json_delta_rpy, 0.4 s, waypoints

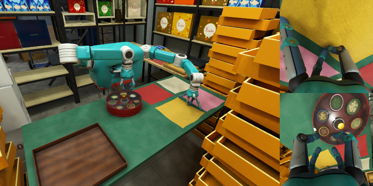R 396 -131 191, 0 0 -100, -30 95 0, 48, tips 0 -30 123, 31 0 124, 0 31 123, -31 0 123. L 596 288 15, 0 -1 -100, -1 -100 1, 0, tips 0 9 123, 96 0 108, 0 -5 126, -96 0 108. Base. Camera 1097 -560 648, -68 52 -52, 59 81 4

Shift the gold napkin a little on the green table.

{"right": {"position": {"x": 1.0, "y": 0.0, "z": -0.4}, "rotation": {"roll": 0.0, "pitch": 0.1, "yaw": 0.0}, "thumb": {"thumb_x": 0.0, "thumb_y": -0.4, "thumb_z": 0.1}, "index": {"index_x": 0.2, "index_y": 0.0, "index_z": 0.0}, "middle": {"middle_x": 0.0, "middle_y": -0.1, "middle_z": 0.1}, "ring": {"ring_x": -0.2, "ring_y": 0.0, "ring_z": 0.0}}, "left": {"position": {"x": -0.5, "y": -2.1, "z": -6.2}, "rotation": {"roll": -0.7, "pitch": 0.1, "yaw": 0.0}, "thumb": {"thumb_x": 0.0, "thumb_y": -25.7, "thumb_z": -19.7}, "index": {"index_x": -6.2, "index_y": 0.0, "index_z": 5.2}, "middle": {"middle_x": 0.0, "middle_y": 40.8, "middle_z": -40.1}, "ring": {"ring_x": 6.2, "ring_y": 0.0, "ring_z": 5.2}}, "base": {"forward": 0.2, "left": 0.0, "turn_left": 0.0}}
